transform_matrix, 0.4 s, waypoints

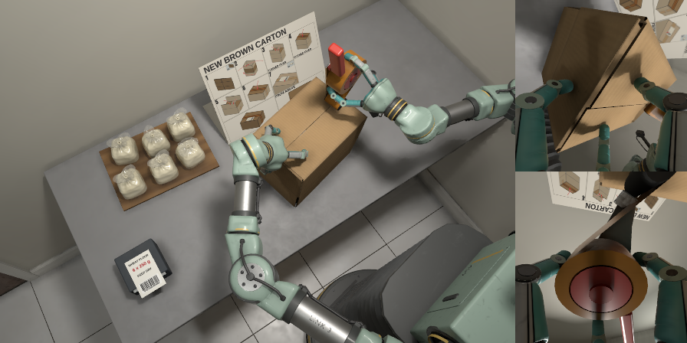R 638 -235 359, 100 7 0, -6 93 36, 99, tips 0 -56 147, 47 31 147, -56 24 146. L 620 -3 225, 4 -59 -81, 89 -35 30, 97, tips 0 61 147, 46 -27 146, -50 -22 146. Base. Camera 294 396 1252, 30 -27 -92, -67 -74 0
right matrix: -0.023 -0.064 0.998 0.638 0.363 0.929 0.068 -0.235 -0.932 0.363 0.002 0.359; gripper: 0.099; thumb: 0.000 -0.056 0.147; index: 0.047 0.031 0.147; middle: -0.056 0.024 0.146
left matrix: 0.453 0.891 0.037 0.620 0.728 -0.346 -0.592 -0.003 -0.514 0.296 -0.805 0.225; gripper: 0.097; thumb: 0.000 0.061 0.147; index: 0.046 -0.027 0.146; middle: -0.050 -0.022 0.146
base: 0.000 0.000 0.000

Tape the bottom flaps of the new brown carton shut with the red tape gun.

right matrix: -0.030 -0.069 0.997 0.635 0.294 0.953 0.075 -0.173 -0.955 0.295 -0.008 0.353; gripper: 0.084; thumb: -0.001 -0.025 0.142; index: 0.018 0.010 0.141; middle: -0.012 0.002 0.136
left matrix: 0.449 0.893 0.038 0.620 0.742 -0.348 -0.573 -0.003 -0.498 0.286 -0.819 0.215; gripper: 0.082; thumb: 0.000 0.057 0.147; index: 0.045 -0.026 0.147; middle: -0.045 -0.026 0.147
